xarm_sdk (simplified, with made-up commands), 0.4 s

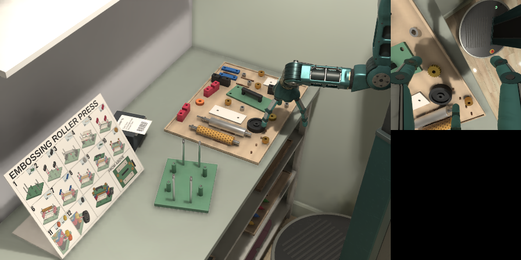R 307 97 59, 0 0 -100, -80 59 0, 148, tips 0 -82 153, 72 41 153, -72 41 153. Base. Camera -704 1307 1303, 59 -48 -65, -62 -79 1
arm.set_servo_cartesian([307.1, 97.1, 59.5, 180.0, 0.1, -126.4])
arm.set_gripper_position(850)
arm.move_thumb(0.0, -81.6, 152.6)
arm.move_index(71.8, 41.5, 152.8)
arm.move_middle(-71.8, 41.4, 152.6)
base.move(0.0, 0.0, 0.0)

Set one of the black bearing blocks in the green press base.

arm.set_servo_cartesian([346.4, 99.6, 80.4, 179.9, -0.3, -129.6])
arm.set_gripper_position(657)
arm.move_thumb(0.0, -66.9, 152.5)
arm.move_index(54.8, 31.8, 153.1)
arm.move_middle(-53.8, 30.8, 152.8)
base.move(0.2, 0.0, 0.0)
